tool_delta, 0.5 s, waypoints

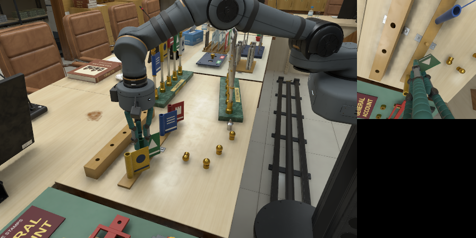R -113 458 616, 0 100 1, 65 -1 76, 18. Base. Camera 535, 0 52 86, 100 0 0

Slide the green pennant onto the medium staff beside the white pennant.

R500501471500500500496
